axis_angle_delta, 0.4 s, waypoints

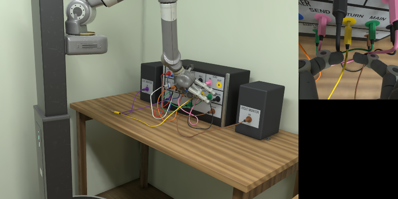R 621 -153 147, 60 3 -80, 21 -97 12, 17, tips 0 -21 158, 30 125 157, 0 19 160, -30 125 157. Camera -419 -1528 599, 47 84 -27, 88 -48 3

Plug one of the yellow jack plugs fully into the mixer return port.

position: 0.0 0.1 0.0; rotation: -0.47 0.77 -0.43 0.2; gripper: 0.9; thumb: 0.0 0.4 0.0; index: 0.0 0.0 0.0; middle: 0.0 -0.5 -0.1; ring: 0.0 0.0 0.1
